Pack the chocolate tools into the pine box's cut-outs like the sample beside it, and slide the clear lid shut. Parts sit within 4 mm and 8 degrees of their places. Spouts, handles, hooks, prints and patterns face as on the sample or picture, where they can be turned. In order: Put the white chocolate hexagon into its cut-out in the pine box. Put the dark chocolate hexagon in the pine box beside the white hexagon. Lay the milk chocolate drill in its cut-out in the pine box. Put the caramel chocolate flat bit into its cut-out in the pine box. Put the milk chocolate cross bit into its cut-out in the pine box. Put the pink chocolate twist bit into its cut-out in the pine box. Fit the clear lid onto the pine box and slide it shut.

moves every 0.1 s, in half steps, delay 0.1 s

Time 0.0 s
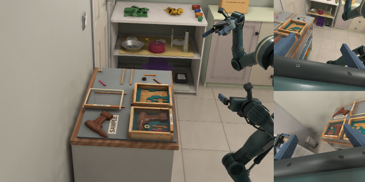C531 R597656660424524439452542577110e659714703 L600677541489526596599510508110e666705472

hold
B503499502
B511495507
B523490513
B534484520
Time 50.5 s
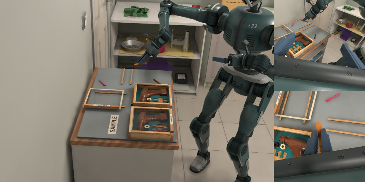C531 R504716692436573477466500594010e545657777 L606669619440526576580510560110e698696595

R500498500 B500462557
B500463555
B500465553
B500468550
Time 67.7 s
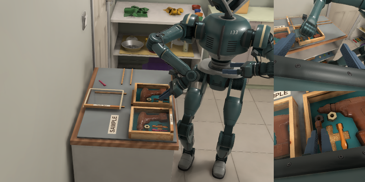C531 R534742637426567505507500600010e528678686 L615686625418526550554510584110e710714634

R500538498
R500532498
R500520498
R500510500
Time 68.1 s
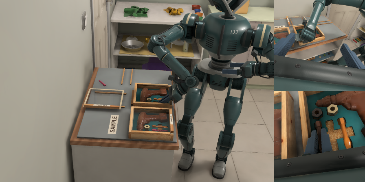C531 R534749636426567505507500600010e530681685 L615686625418526550554510584110e710713634

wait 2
R500500500
hold
R500500500500500500497
R500500500500500500507
R500500500500500500510
R500500500500500500505
hold
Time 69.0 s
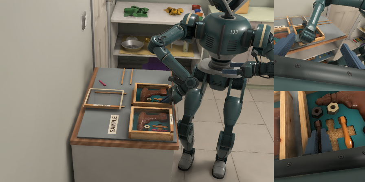C531 R534749636425566505507500600010e530681685 L615686625418526550554510584110e710713634

hold
hold
hold
R498496500
R498482500
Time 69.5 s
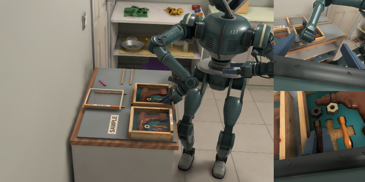C531 R534749636425566505507500600015e530681685 L615686625418526550554510584110e710713634

R489464507500504500500
R469450522500512500500e474462521
R446448539500518498500e466448533 Le502496500
R426460554500526500500e457458546
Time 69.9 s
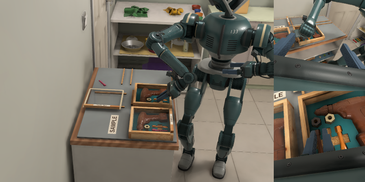C531 R529741639426567509513500599015e527677687 L615686624418526550554510584110e710713634

R413478563500530500500e453478556
R408488566500532500500
R408492566502532500500
R408496566502534500500
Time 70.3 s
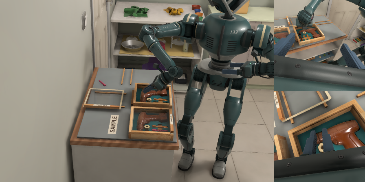C531 R511737653430567525534501594015e517671698 L615686625418526550554510584110e710713634

R408502566500532500500
R408506566500532500500
R407510564500532500500
R409512564500532500500
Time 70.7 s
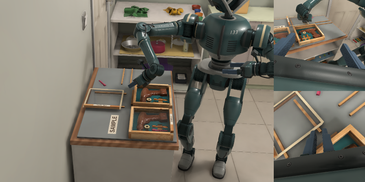C531 R491737667438567541555500583015e510672711 L615686625417526550554510584110e710713634

R409514564500530500500e484508536
R409516564500530500500e488506534
R411518564500530500500e491512523
R417518561500530500500e494516517
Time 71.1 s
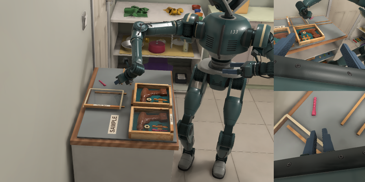C531 R470741683451567556575500566015e506674721 L615686625417526550554510584110e710713634

R426516552500526502500
R444512539500518502500
R465508525500512500500
R483504510
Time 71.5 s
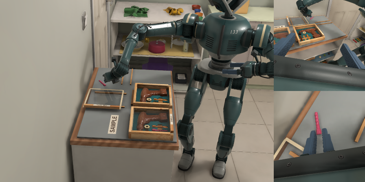C531 R458743692460567562584500555015e506677722 L615686625418526550554510584110e710713634

hold
hold
hold
hold
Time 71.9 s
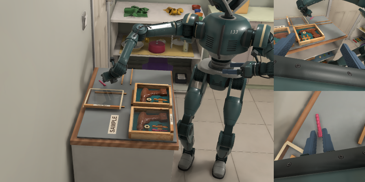C531 R457744692461567563584500554015e506678721 L615686625418526550554510584110e710713634

R490504515500500500504
R480512531
R471522540
R471526540
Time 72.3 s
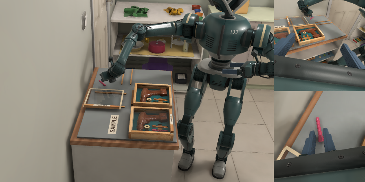C531 R454745697461567563584500554019e505678724 L615686625418526550554510584110e710713634

R479526529
R492524513
R498514502
hold
